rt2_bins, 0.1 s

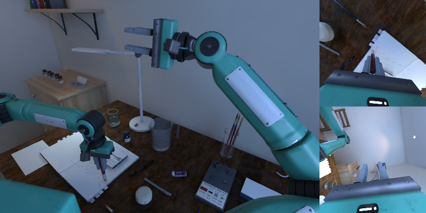R 473 -142 585, 17 98 8, -2 -8 100, 32. L 446 5 110, 2 0 -100, 0 100 0, 12. Base. Camera 11 -314 650, 86 17 -48, 20 -98 1

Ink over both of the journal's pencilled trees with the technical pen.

0 128 128 128 128 128 128 182 126 129 128 128 128 128 255 128 128 128
